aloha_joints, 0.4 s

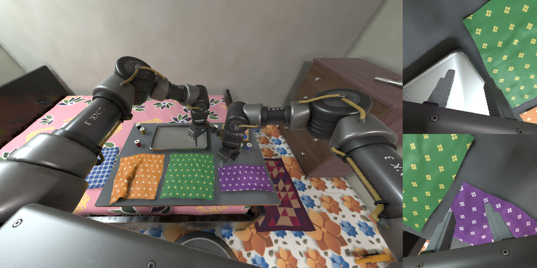R joints 92 2 -110 90 -70 2 123, 492 -26 826, 0 1 -100, 83 -56 0, 47. L joints 98 7 -127 74 -57 17 36, 598 130 825, 0 0 -100, -83 56 0, 47. Torso joints 702. Base. Head 12 47. Camera 128 17 1397, 67 15 -73, 21 -98 0
[1.707, 0.123, -2.214, 1.298, -0.992, 0.293, 0.624, 0.43, 1.606, 0.035, -1.917, 1.579, -1.220, 0.030, 2.140, 0.43, 0.702, 0.000, 0.000, 0.000, 0.214, 0.818]

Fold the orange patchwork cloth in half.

[1.708, 0.128, -2.214, 1.304, -0.991, 0.289, 0.625, 0.43, 1.605, 0.032, -1.916, 1.577, -1.221, 0.029, 2.142, 0.43, 0.702, 0.000, 0.000, 0.097, 0.214, 0.818]
